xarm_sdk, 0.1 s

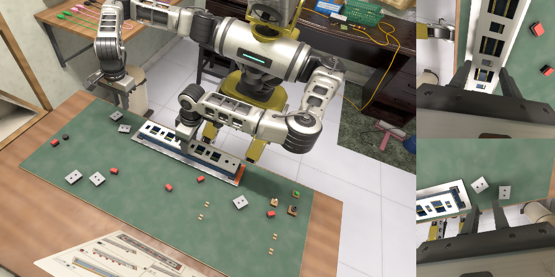R 385 -336 122, 0 0 -100, 7 -100 0, 27. L 367 -76 67, 0 0 -100, 100 7 0, 55. Base. Camera 809 156 728, -59 -22 -78, -47 87 11
right.set_servo_cartesian([384.8, -336.0, 121.7, 179.9, 0.3, 4.2])
right.set_gripper_position(206)
left.set_servo_cartesian([367.2, -75.9, 66.9, -179.9, -0.1, 94.2])
left.set_gripper_position(428)
base.move(0.0, 0.0, 0.0)

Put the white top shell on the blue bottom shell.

right.set_servo_cartesian([384.5, -336.1, 121.8, 179.9, 0.3, 4.2])
left.set_servo_cartesian([366.8, -76.1, 64.9, -179.9, -0.1, 94.3])
left.set_gripper_position(350)
base.move(-0.1, 0.0, 0.0)
